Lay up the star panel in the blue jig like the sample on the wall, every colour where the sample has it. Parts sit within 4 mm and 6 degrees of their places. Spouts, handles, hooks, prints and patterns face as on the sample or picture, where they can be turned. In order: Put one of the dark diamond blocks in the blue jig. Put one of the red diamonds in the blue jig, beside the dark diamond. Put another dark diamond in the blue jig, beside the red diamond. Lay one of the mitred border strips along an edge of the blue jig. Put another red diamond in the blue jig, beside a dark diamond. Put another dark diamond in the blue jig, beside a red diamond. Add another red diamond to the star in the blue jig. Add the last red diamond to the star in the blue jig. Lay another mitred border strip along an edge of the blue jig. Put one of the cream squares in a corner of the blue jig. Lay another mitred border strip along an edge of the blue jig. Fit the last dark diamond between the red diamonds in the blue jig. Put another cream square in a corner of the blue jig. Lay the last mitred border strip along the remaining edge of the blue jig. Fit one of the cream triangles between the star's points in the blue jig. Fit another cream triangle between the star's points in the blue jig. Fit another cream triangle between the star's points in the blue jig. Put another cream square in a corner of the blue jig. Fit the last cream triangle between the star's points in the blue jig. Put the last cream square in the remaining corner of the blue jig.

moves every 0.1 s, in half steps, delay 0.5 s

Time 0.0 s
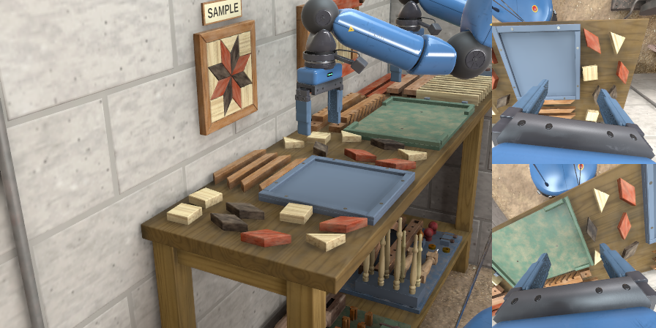C521 R608601662500600500431500427094e683564646 L536601554500600500431500428094e612566559

hold
B500502501
B501508503
B502517507
B502526510
B503533513
B503539515
B504545517
B504549519
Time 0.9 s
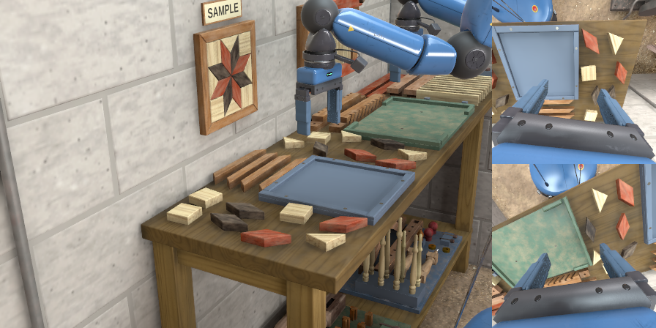C521 R604601659499600500432499426094e680564644 L534600550499600499432499427094e610566556

B504551521
B504552521
B504554521
B504554521
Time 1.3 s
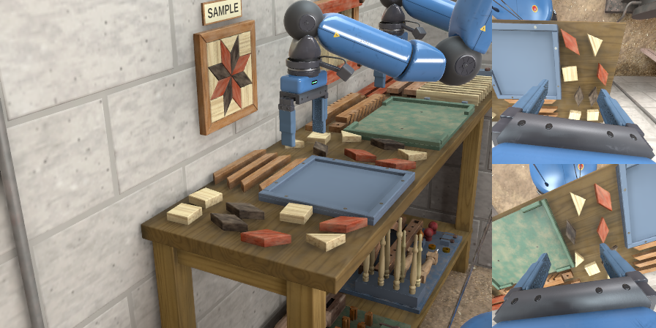C521 R589601643500600500435500424094e665564632 L523601532500600500435500424094e599566541

B504552521
B504548519
B503543517
B503537515
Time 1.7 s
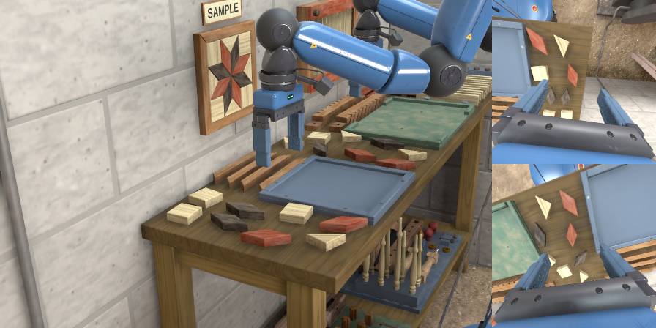C521 R565601617500600500441500419094e645564614 L508601501500600500441500419094e585566519

B503531513
B502524510
B501517507
B501508503
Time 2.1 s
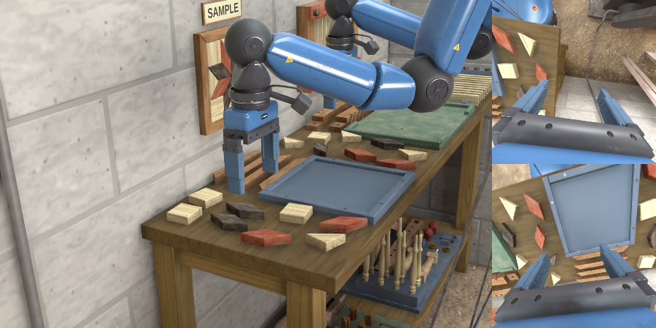C521 R550601597500600500445500416094e627564596 L498601478500600500445500416094e573565497

hold
hold
hold
hold
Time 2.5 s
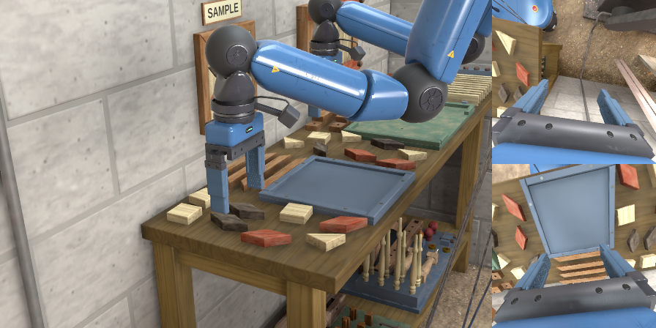C521 R541601585500600500448500415094e618564586 L494601465500600500448500415094e567565486

hold
hold
hold
hold
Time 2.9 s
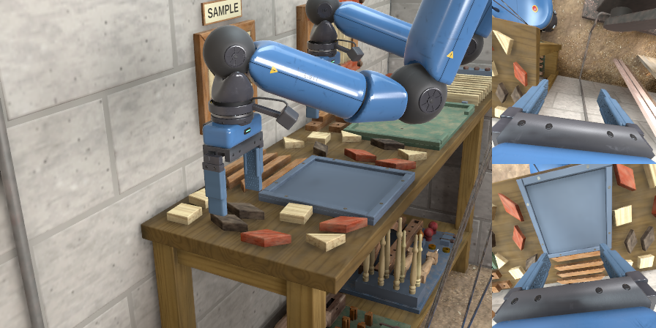C521 R541601586500600500448500415094e618564586 L494601465500600500448500415094e567565486

hold
hold
R500504500 L500504500
R499516498e500516500 L500516500e500516500
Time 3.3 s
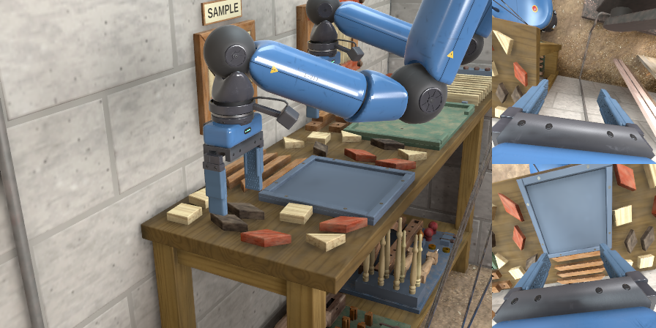C521 R541601585500600500448500414094e618564586 L493601464500600500448500415094e567566486

R499530498e500534500 L500532500e500534500
R500542500e500544500 L500544500e500542500
R500550500e503542500 L499550498e503542500
R501548502e503542500 L500546500e503540500
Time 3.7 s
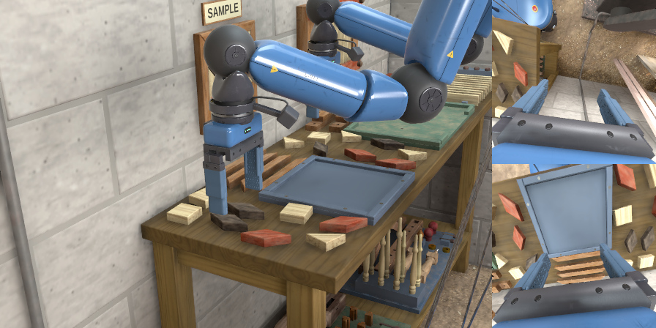C521 R541601586500600500448500415094e618564586 L494602465500600500448500415094e567566486

R501542502e502540499 L501540502e500540500
R502538499e500540500 L503538500e500540500
R502538499e500540500 L502538499e500540500
R500538500e500540500 L500538500e500540500
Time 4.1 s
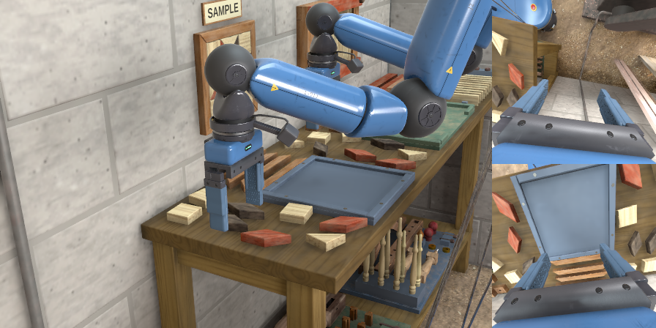C521 R541610585500600500448500414094e618572586 L493611465500600500448500415094e568574486

R500538500e500540500 L500538500e500540500
R500536500e500540500 L500536500e499540498
R500526500e497538500 L500526500e496538498
R500510500e497522500 L500510500e497522500
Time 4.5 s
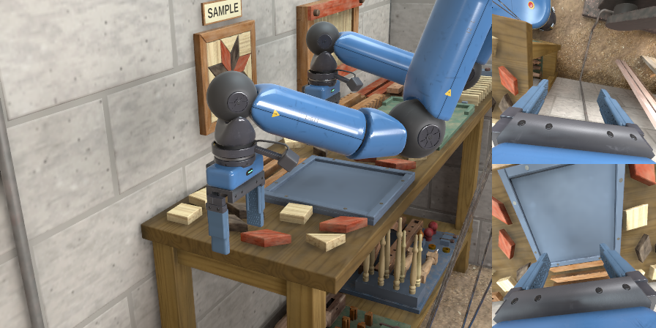C521 R541619585500600500448500414094e618581586 L494620465500600500448500415094e568583486

hold
hold
hold
hold
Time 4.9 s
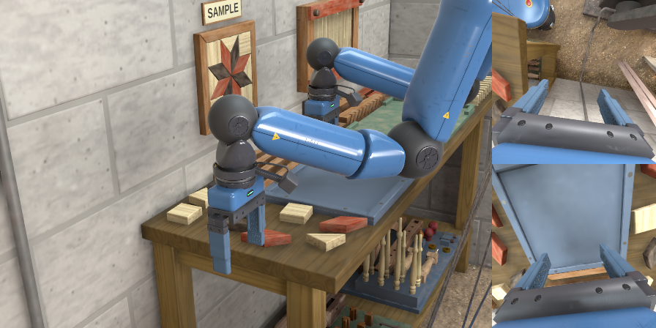C521 R541627585500600500448500415094e618590586 L494627465500600500448500415094e567592486

R501502512500502500460
R503502528500506500500
R508500557500514500500
R511500587500520500500
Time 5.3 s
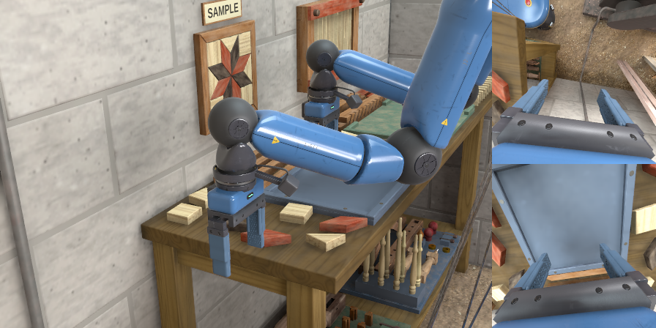C521 R541627585500600500448500414094e618591586 L494627465500600500448500415094e567592486

R514502607500524500500
R516504616500528500500
R516512619500528500500
R514520620502528499500
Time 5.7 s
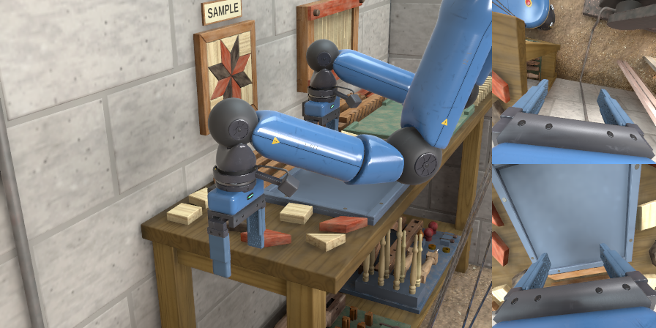C521 R542627592500600500443500418082e619591588 L494628465500600500448500415094e567592486

R513526616502526499500
R512528604501524502500
R509530581501520502500
R507528555503514500500
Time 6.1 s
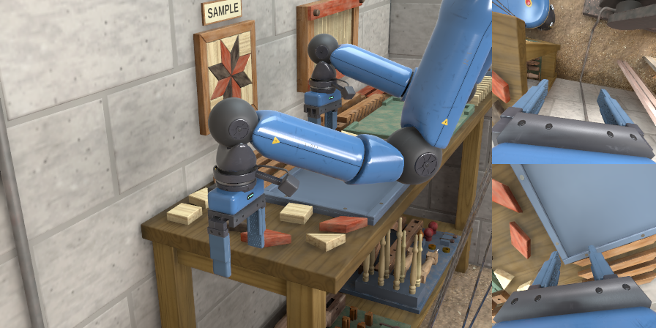C521 R545629620500600499426499432054e619591596 L494628465500600500448500415094e567592486

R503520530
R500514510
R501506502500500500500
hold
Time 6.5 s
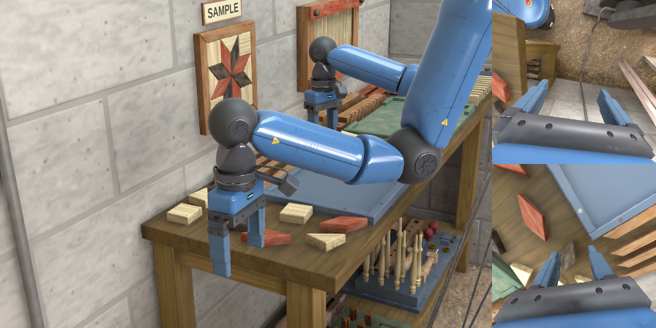C521 R548636641500600499416499446054e618589604 L494628465500600500448500415094e567592486

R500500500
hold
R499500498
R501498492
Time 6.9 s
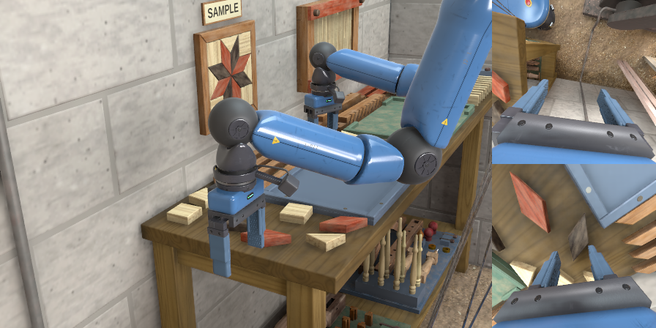C521 R548639644500600500415500447054e618588605 L494628465500600500448500415094e567592486

R502498483
R504500472
R504504466
R502510473
R502518483
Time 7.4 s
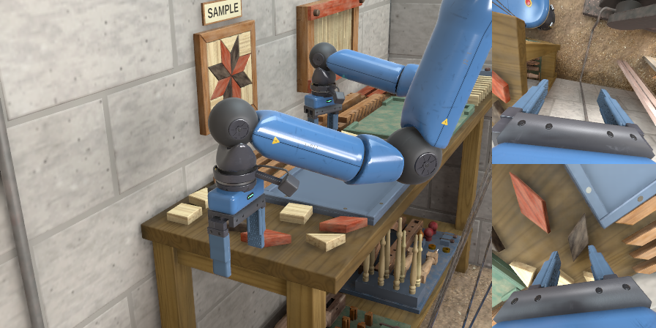C521 R548638642500600500415500447054e618589605 L494628465500600500448500415094e567592486

R502522493
R500522500
R500518500
R500512500
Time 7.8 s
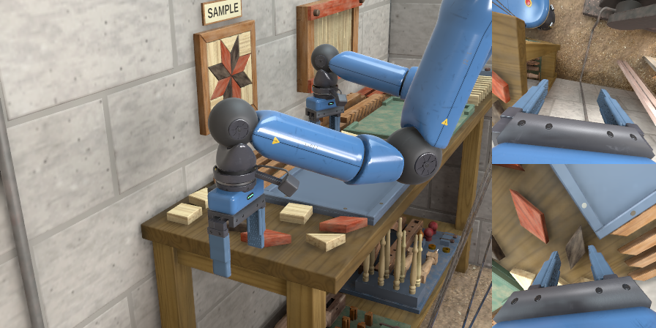C521 R549639637500600500415500447054e620590602 L494628465500600500448500415094e567592486

R500506500
hold
hold
R500498500500500500481
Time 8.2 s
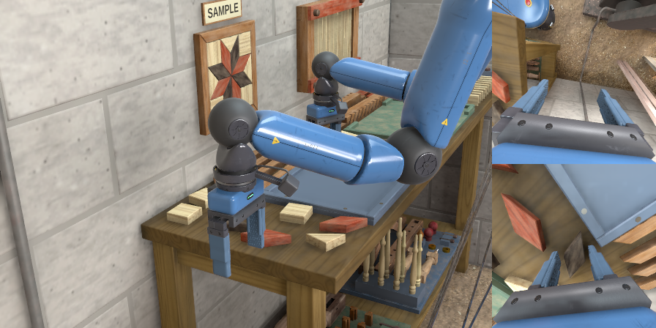C521 R549644636500600500415500447054e621591602 L494628465500600500448500415094e567592486

hold
hold
hold
hold
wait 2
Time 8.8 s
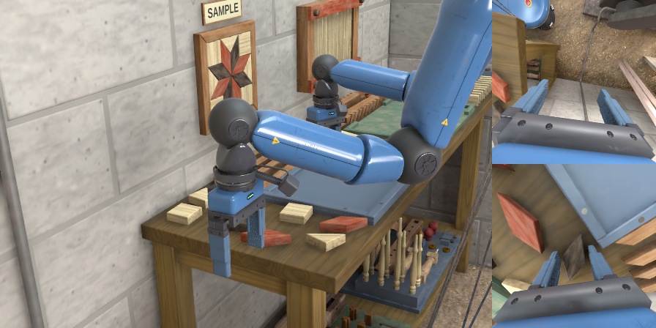C521 R549645636500600500415500447047e621590602 L494628465500600500448500415094e567592486

hold
R500484500 L503512510500500500460
R500464497 L508522524
R499450488500498500500 L513522550
R499446473500492500500 L521516577
R496462442500482500500 L526514593
R492482410500474500500 L528516602
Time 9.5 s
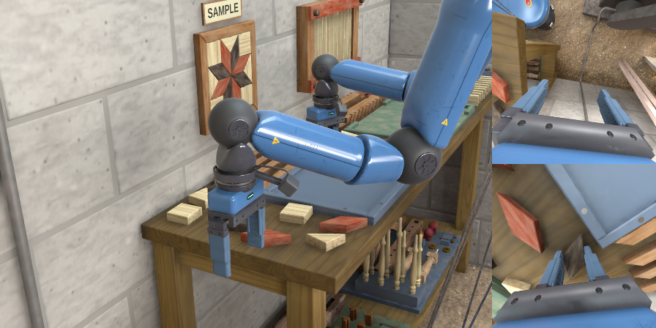C521 R549645636500600500415500447039e621590602 L494628465500600500448500415094e568592486

R491494389500470500500 L527516605
R489498377500466500500 L527516605502502499500
R490502379499466498500 L527514601
R492504390499468498500 L525512592
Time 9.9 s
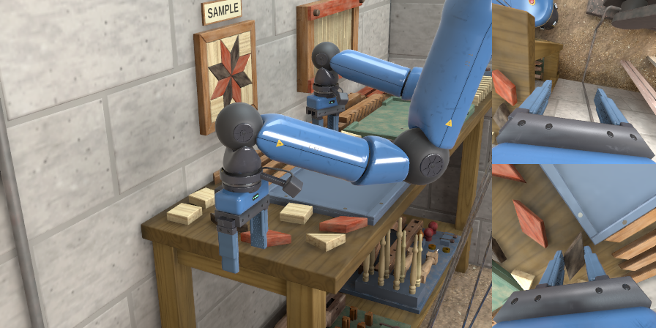C521 R548634632499600500418500443039e621591599 L497632478500600500448500415067e575595491

R493506415498476501500 L520510573
R493506442498484501500 L513510550
R497506470499490498500 L508506527
R499504488 L502504509
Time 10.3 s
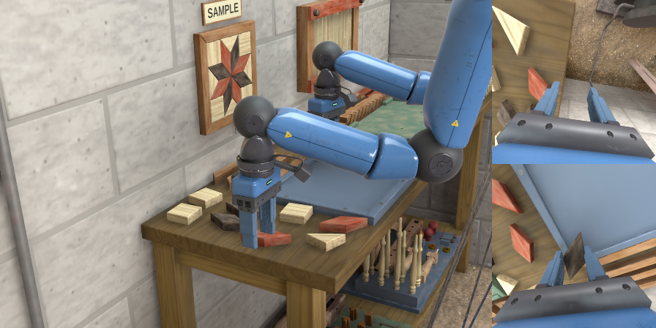C521 R546633607500600501434500425039e623593591 L503636502500600499447500415054e581596496

hold
L500500500
hold
hold
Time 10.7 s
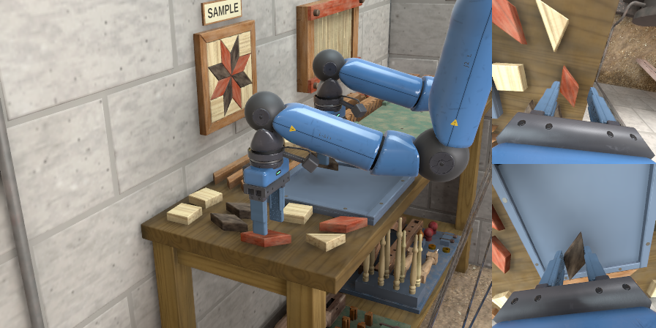C521 R545634590500600500447501415039e623593587 L507638516500600500447500415054e583596497

R500502500 L500502500
R500506500500500503500 L500506500
R500510500 L500510500
R500510500500500500500 L500510500
R502510499 L500508500
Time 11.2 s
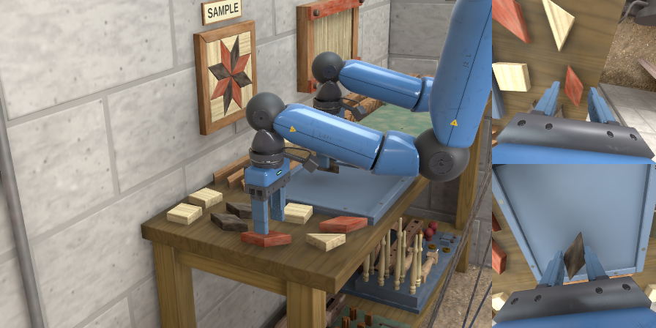C521 R545635589500600500448500415039e623593587 L507639516500600500447500415054e583596497

R502510499 L500508500
R500512500 L500510500
R500512500 L500510500
R500510500 L500510500
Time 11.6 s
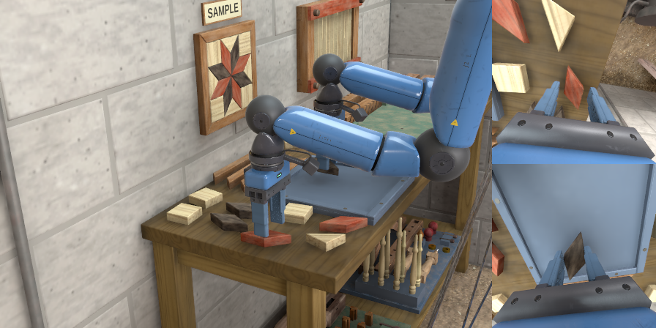C521 R545637589500600500448500415039e624593587 L507641516500600500447500415054e583597497

R500510500 L500510500
R500510500 L500510500
R500508500 L500506500
hold
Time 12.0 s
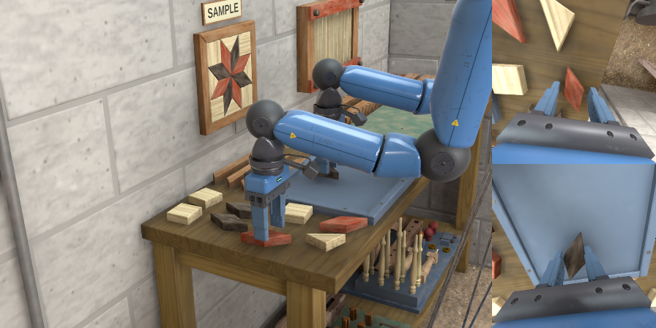C521 R545639589500600500448500415039e624593587 L507643516500600500447500415054e584597497

hold
hold
R502500499500500500515 L500500500501500502481
hold
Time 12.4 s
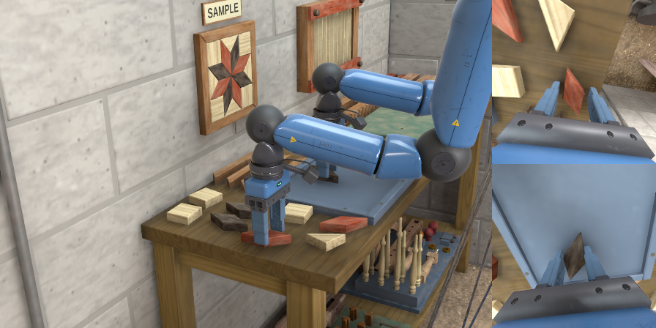C521 R545641589500600500448500415039e624593587 L507645516500600500447500415054e584597497

hold
R500498500
hold
hold
hold
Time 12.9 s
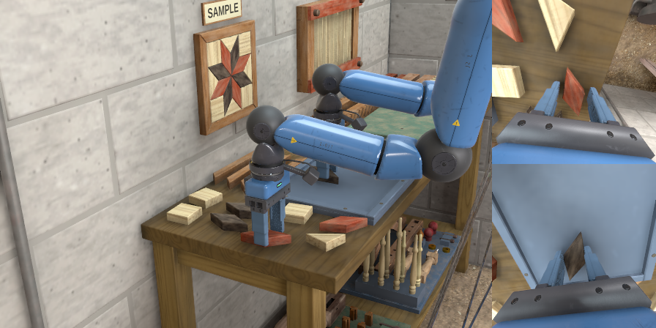C521 R545642589500600500448500415039e624593587 L507645516500600501447500415046e584597497

hold
R501490502 L502484499
R502480503 L503466500500498500500
R510470513500502500500 L507450510500494500500
R522468526500506500500 L514446525500486500500
R539478548500512500500 L531460554499470498500
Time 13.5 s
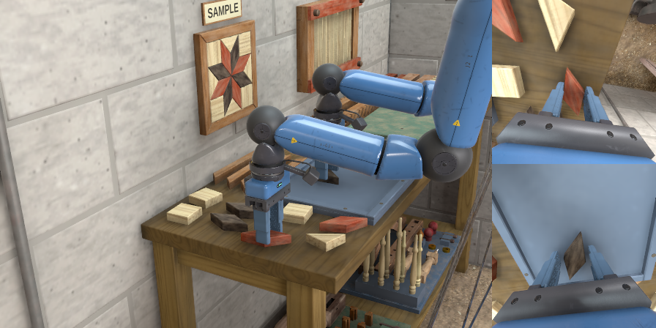C521 R545641589500600500448500415054e624593587 L507645516500600501447500415039e584597497

R555490569500516500500 L549480581499454498500
R565496581500516500500 L561492599500444500500
R567498585500518500500 L565498609500438500500
R567500585500520500500 L568500612502436499500
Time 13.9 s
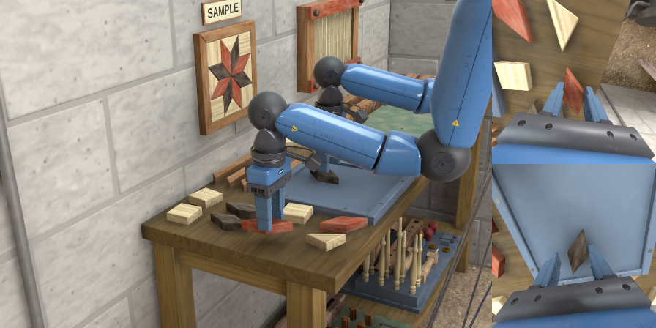C521 R547636592500600500446500416054e626593588 L509635519499600501452500412039e584597498

R566500583502520499500 L566500613503436500500
R566500583502518499500 L565502611503436500500
R566500586502518499500 L565502611502434499500
R566500586502518499500 L566500613502434499500
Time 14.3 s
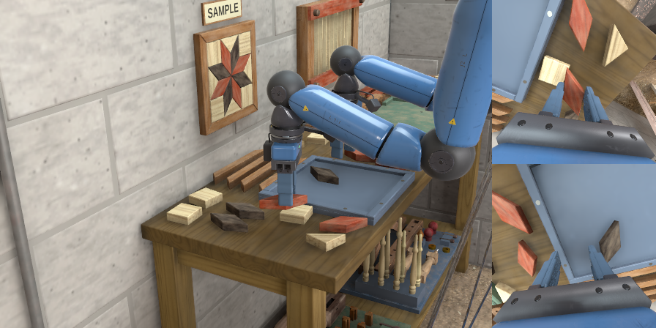C521 R560634609499600500435499424054e636596590 L521633539499600499491499400039e587597500

R566502586500518500500 L568500612502436499500
R565506581500518500500 L564502607502440499500
R559510573502518499500 L558504599503444500500
R544514557502514499500 L546506576501456502500
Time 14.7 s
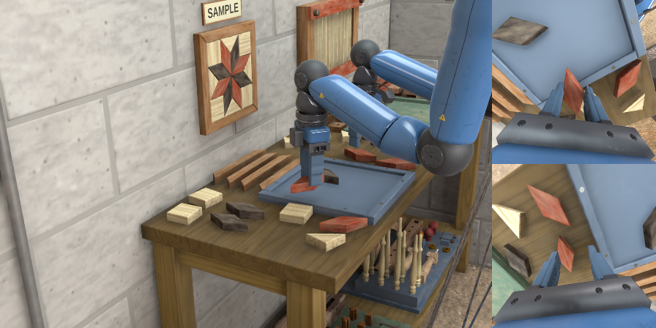C521 R575634628499600500425499434054e643597591 L536633564499600500539500408039e586596506

R530516540502508499500 L532506551500470500500
R516516521502504499500 L515506529502484499500
R503512508 L504504509502494499500
R500506500 L500502500
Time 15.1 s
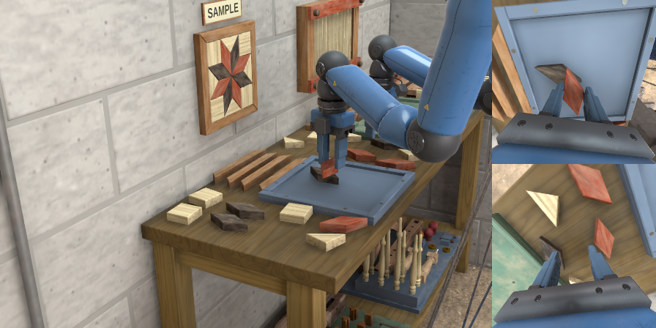C521 R591636647499600499416499446054e646597592 L551633589499600500579501438039e585594518

hold
hold
hold
R500500500500500500460
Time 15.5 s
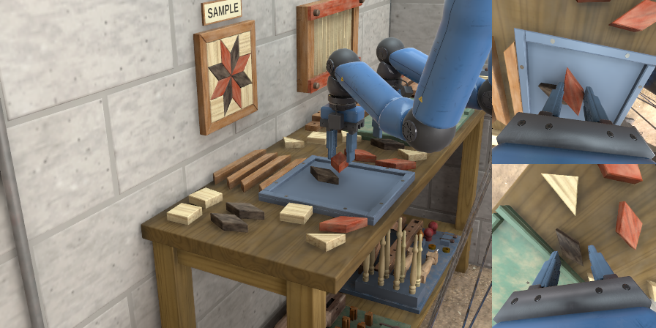C521 R593639651499600500414499449054e646597593 L554635594500600500585500447039e585592523

R500498500500500500460
R500498500500500500460
hold
R500500500500500500460
hold
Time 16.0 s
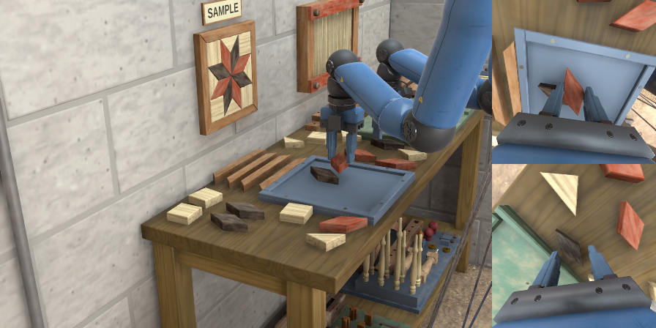C521 R594639651499600500414499448054e646597593 L554635594500600500585500447039e585592522

hold
hold
hold
hold
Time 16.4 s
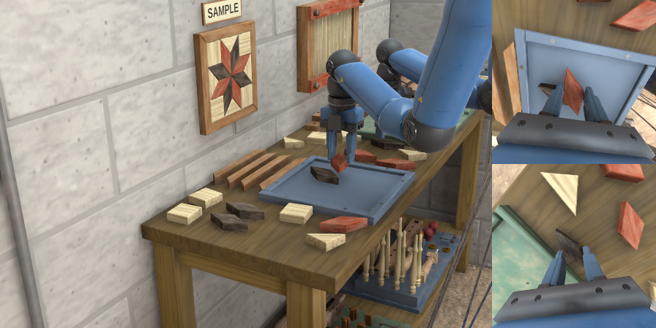C521 R593639651499600500414499448020e646597593 L554635594500600500585500447039e585592522

R500502500498500504500
R500506500493500513500
R500508500489500519500
R500508500489500519500
